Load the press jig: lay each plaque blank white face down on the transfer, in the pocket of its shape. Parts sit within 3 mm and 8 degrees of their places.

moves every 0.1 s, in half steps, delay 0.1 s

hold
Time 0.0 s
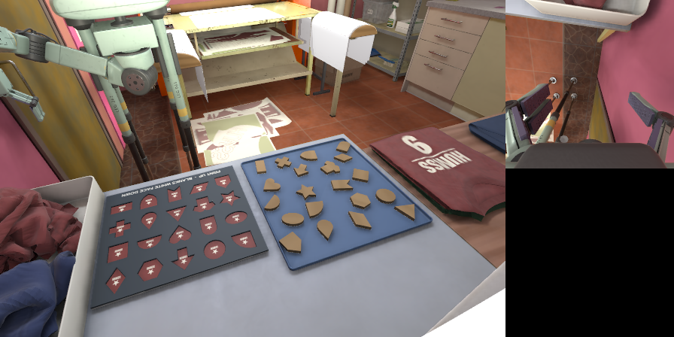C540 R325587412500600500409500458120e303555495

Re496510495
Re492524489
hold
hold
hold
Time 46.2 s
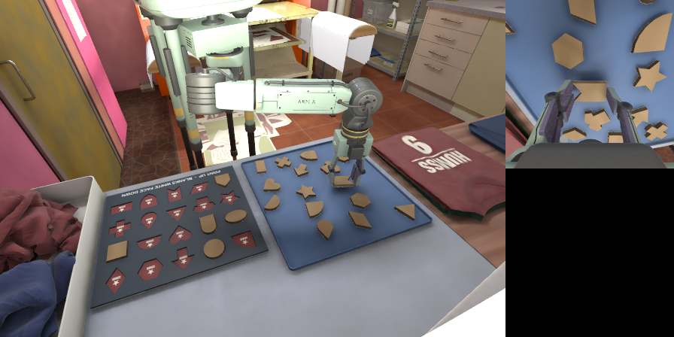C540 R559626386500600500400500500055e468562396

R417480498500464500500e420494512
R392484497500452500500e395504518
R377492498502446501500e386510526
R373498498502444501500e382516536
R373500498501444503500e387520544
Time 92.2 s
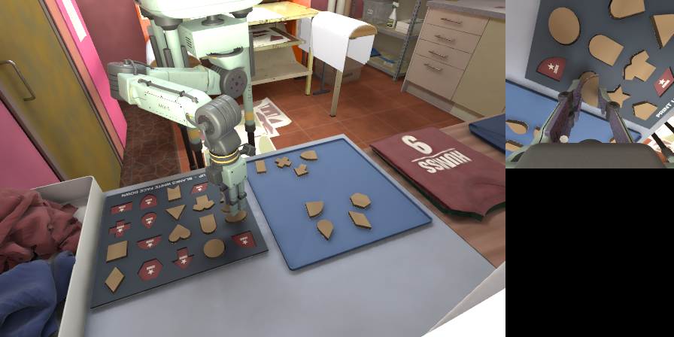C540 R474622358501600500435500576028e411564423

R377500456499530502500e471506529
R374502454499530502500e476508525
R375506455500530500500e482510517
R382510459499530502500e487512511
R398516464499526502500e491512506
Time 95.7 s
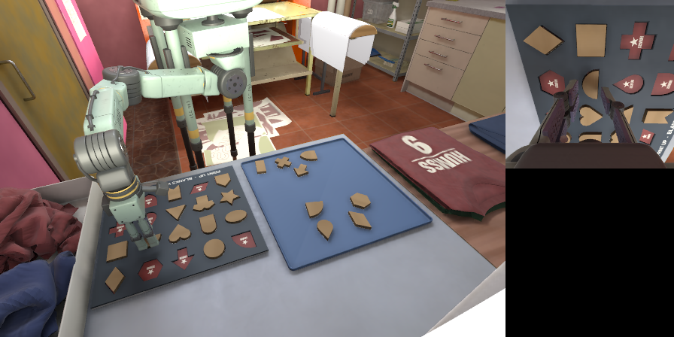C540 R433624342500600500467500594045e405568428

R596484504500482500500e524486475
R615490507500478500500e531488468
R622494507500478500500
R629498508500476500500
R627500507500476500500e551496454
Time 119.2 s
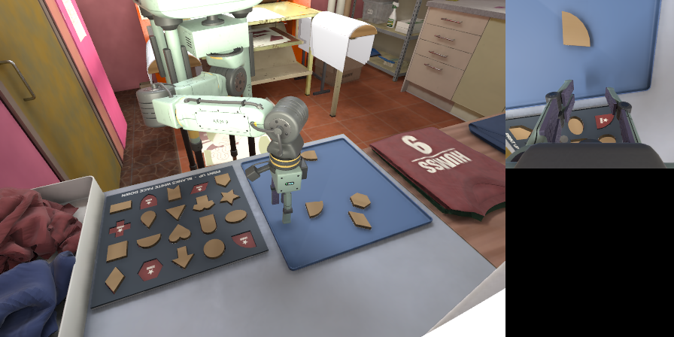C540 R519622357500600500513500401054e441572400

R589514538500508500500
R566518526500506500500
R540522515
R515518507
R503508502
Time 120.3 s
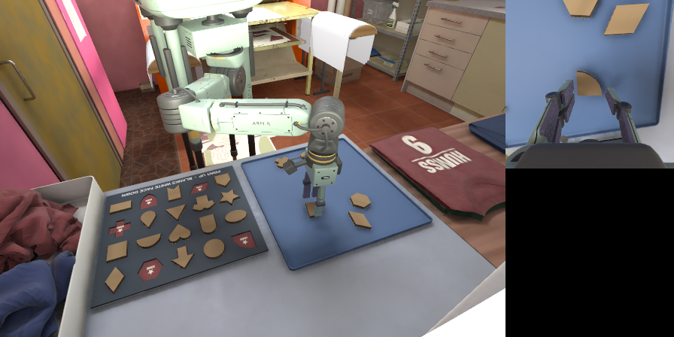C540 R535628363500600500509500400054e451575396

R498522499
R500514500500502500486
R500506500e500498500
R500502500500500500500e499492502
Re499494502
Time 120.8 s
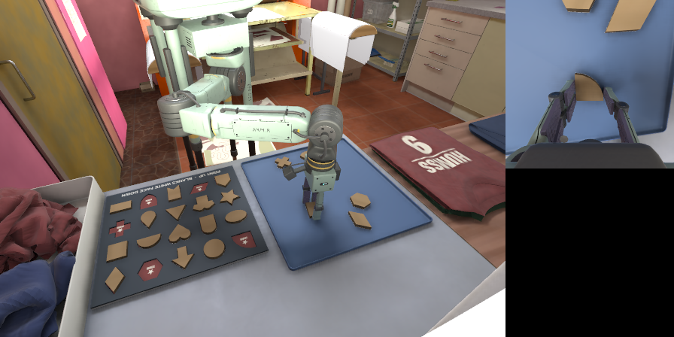C540 R535632363500600500508500400047e451576396

hold
hold
R500498500
R500484500
R500470500
R494468499500504500500
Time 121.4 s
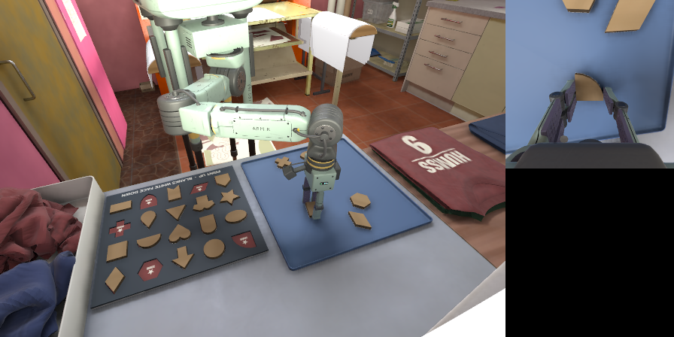C540 R535629363500600500508500400046e451575396

R485472493500512500500
R464478483500530500500
R443480475500546500500e460484516
R425484466500560500500e450482521
R415490462500570500500e446488523
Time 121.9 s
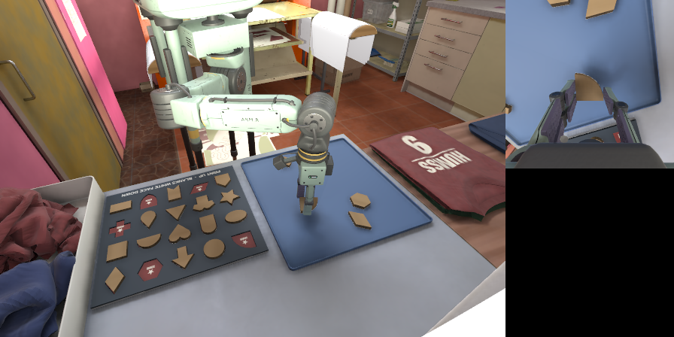C540 R525622359500600500481500402046e443571400

R412496460500572500500e449494523
R410500459502572501500e453494523
R410504459502574501500e458494523
R412508460500572500500e461498521
R423512465499564502500e468502518
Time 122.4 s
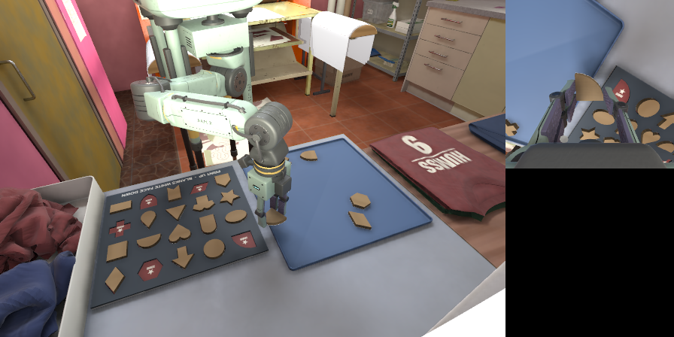C540 R500622348500600501422501437046e430570406

R434516469499554502500e475504515
R459522482500534500500e483506508
R477524491500518500500
R493514496
hold
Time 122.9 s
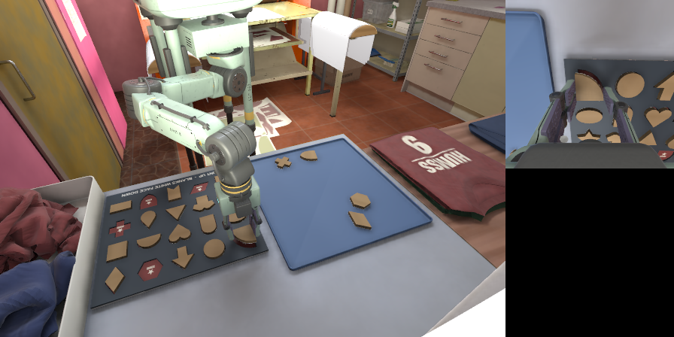C540 R488627342500600500405501469046e426571408

R500500500
hold
hold
R500506500
R500514500500502500500
R500516500
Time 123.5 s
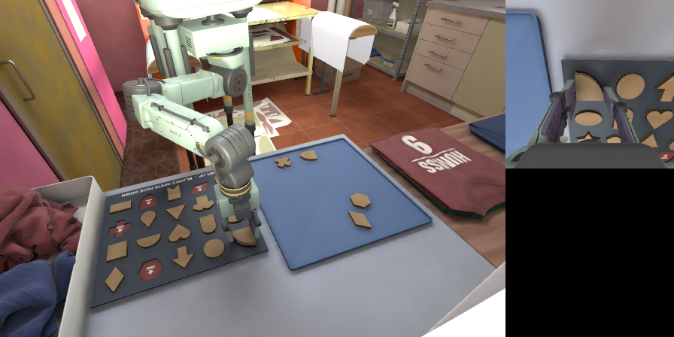C540 R487628342500600500405500469046e425572408

R500512500
R500508500
hold
hold
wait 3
R500500500500500500510
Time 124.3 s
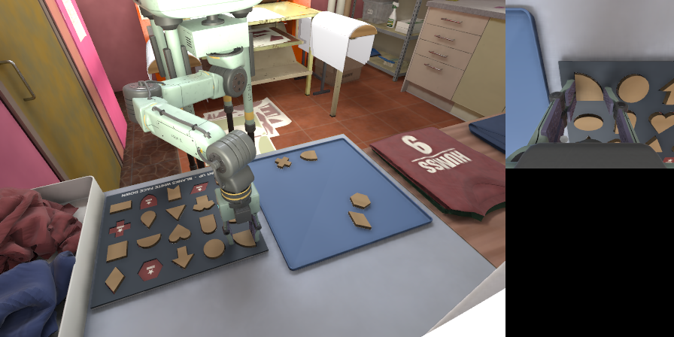C540 R487631342500600500405500469046e425573408

R500500500500500500505
hold
hold
R500494500
R500482500
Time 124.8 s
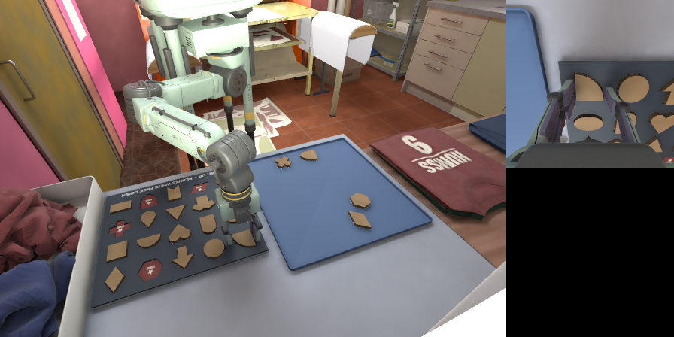C540 R487631342500600500405500469051e425573408

R503472502500498500503
R511472505500496500500
R535476512500490500500e519484493
R568478523500482500500e533482485
R597484533500474500500e547488477
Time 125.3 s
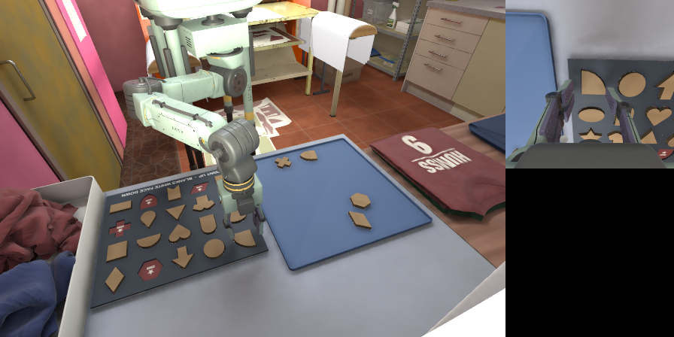C540 R493624344500600500407500464054e429569406

R613490538500468500500e560494471
R623494540500466500500e571496468
R627498542500466500500e578498468
R630500544500464500500e586502470
R627500545500464500500e590502475
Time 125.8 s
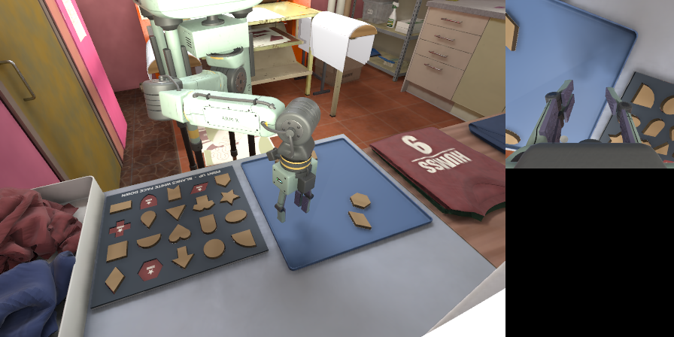C540 R526622355500600500422500437054e450568398

R627502545498464499500e595506478
R627504542499464497500e596508484
R621510540501468498500e598510489
R605514536500472500500e589510496
R579518527498478499500e566510500
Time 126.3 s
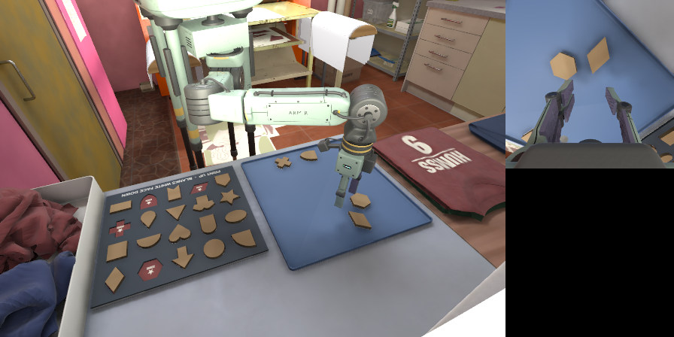C540 R559623367499600500447500415054e476570394

R546522516499488497500
R518518504501494498500
R503508499
hold
hold
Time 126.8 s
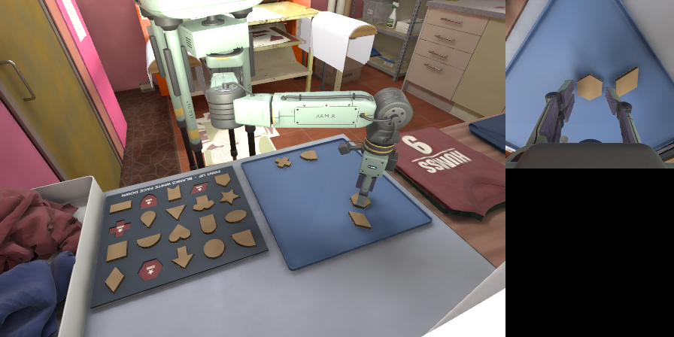C540 R568627370500600500455500411054e482572394

hold
hold
R500512500
R500524500
R500524500
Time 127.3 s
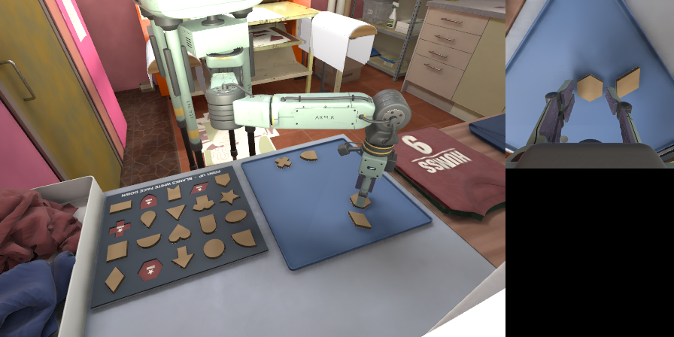C540 R568630370500600500455500411054e481574394

R500514500500500500485
hold
R500502500
hold
hold
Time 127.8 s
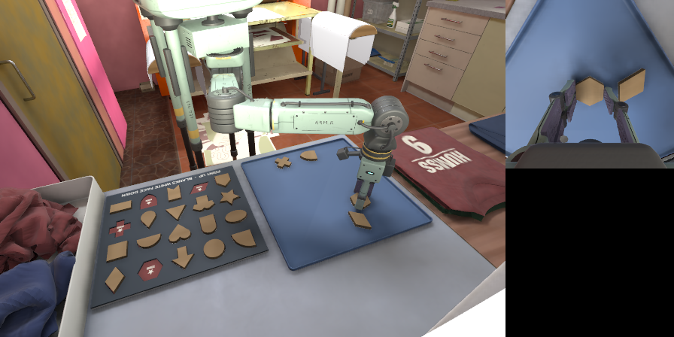C540 R568632370500600500455500411046e481575394

hold
R501498498
R501486498500500500504
R498470499
R492466498e495476504
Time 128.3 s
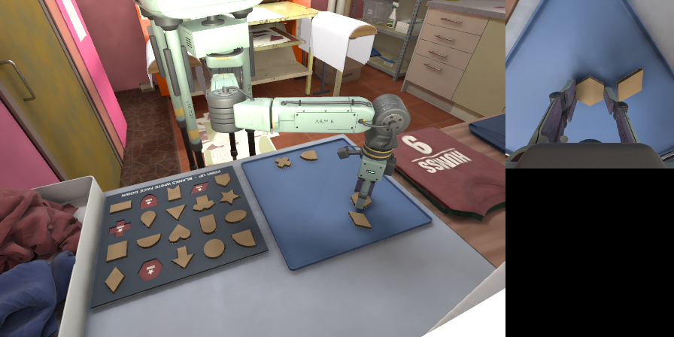C540 R568628370500600500455500411046e481573394

R478472494500502500500
R449478483500504500500
R421480473500504500500
R396484463500506500500e411492504
R382490459500508500500e402490511
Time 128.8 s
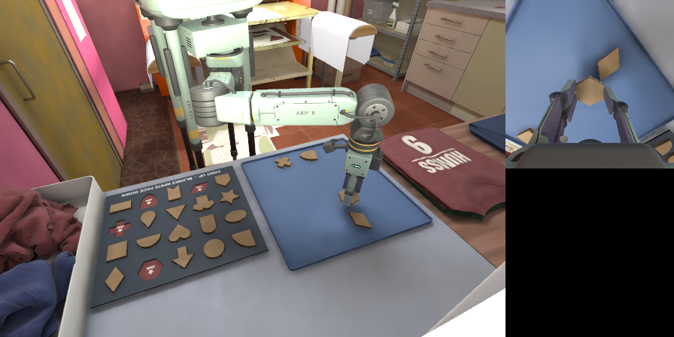C540 R552622364500600500451500413046e467570394

R376496457502506501500e402498515
R378500458502506501500e409502519
R378502458502508501500e413502524
R378500458500508500500e422504525
R376500457499506502500e424506529
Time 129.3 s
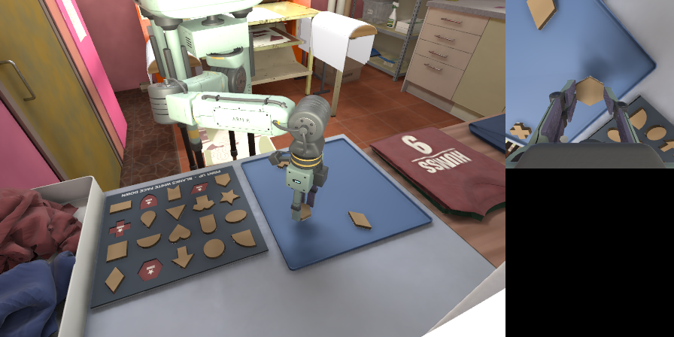C540 R517622352501600500446501416046e441570400

R378500458499506502500e433506529
R376500457501508503500e439504531
R376500457502508501500e447504529
R379500457500506500500e452506529
R378502458499506502500e457506528
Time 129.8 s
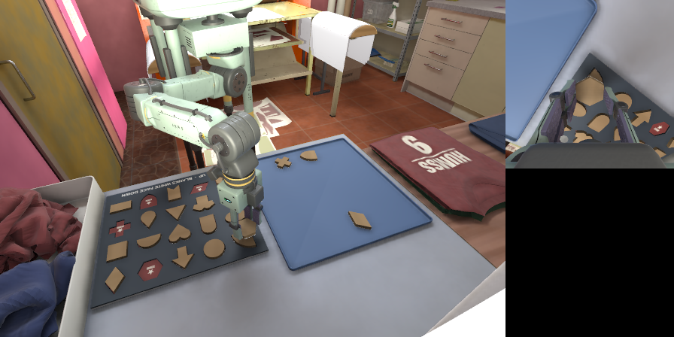C540 R483622340501600500440501420046e425572409

R378502458499508502500e468502522
R376500457499508502500e475502518
R379502457499506502500e483504513
R381506458499506502500e490508505
R392512462500506500500e496514500
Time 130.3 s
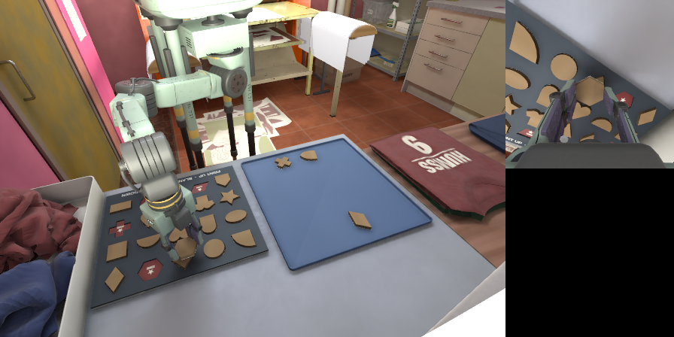C540 R449622329500600500435501424046e418573413

R408518467499506502500e501510498
R442522479
R472522488499502502500
R493514496
hold
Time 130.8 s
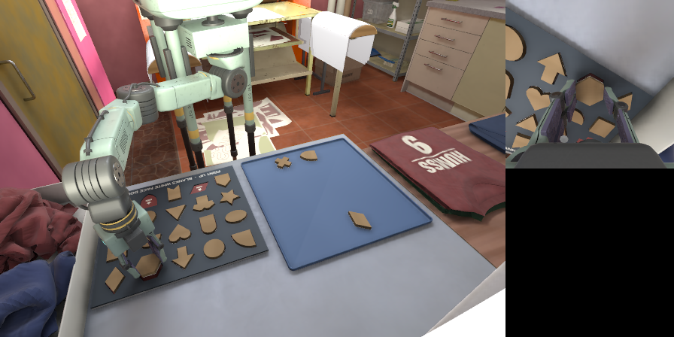C540 R435627324500600500433500426046e418576412

hold
hold
R499506497
R499514497
R501516498
R500512500
